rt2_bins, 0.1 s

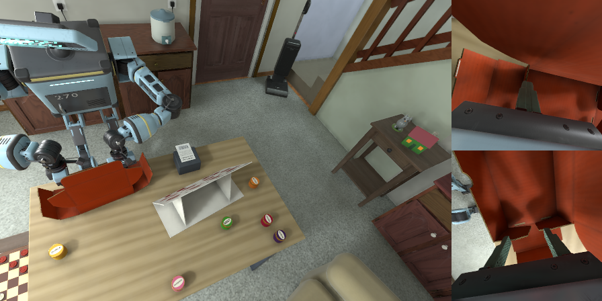R 512 -126 94, 10 0 -99, 99 9 10, 68. L 551 106 76, 38 4 -93, 9 -100 0, 0. Base. Camera 1197 115 1075, -49 40 -78, 44 88 17

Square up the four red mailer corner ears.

0 131 129 123 128 134 126 97 128 128 128 128 128 128 255 128 128 128
